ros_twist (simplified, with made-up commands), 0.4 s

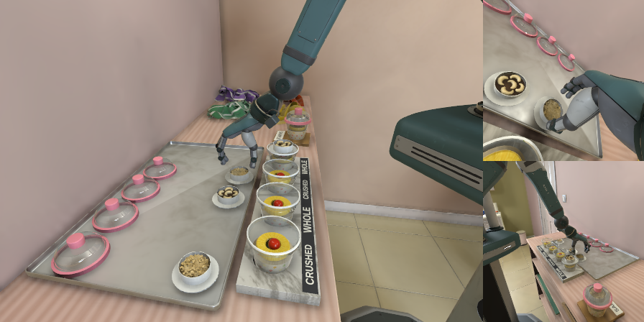R 368 431 58, 0 0 -100, 61 80 0, 65, tips 15 7 125, 21 87 125, 4 87 125. Base. Camera -215 596 375, 85 -25 -46, -30 -95 -2

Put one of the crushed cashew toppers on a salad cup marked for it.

twist: {linear: {x: -0.002, y: -0.001, z: -0.064}, angular: {x: 0.00, y: 0.00, z: 0.00}}
gripper: {position: 0.066}
thumb: {thumb_x: 0.000, thumb_y: 0.000, thumb_z: 0.000}
index: {index_x: 0.000, index_y: 0.000, index_z: 0.000}
middle: {middle_x: 0.000, middle_y: 0.000, middle_z: 0.000}
cmd_vel: {linear: {x: 0.000, y: 0.000}, angular: {z: 0.000}}
